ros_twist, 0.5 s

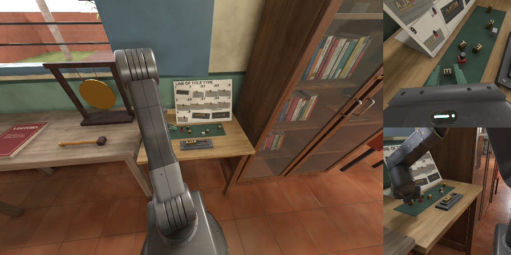R 582 -62 34, 31 -67 -68, -90 -43 0, 31. Camera -87 -20 619, 72 -18 -67, -25 -97 0

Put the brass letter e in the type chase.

twist: {linear: {x: 0.002, y: -0.008, z: -0.009}, angular: {x: 0.00, y: 0.00, z: 0.00}}
gripper: {position: 0.031}
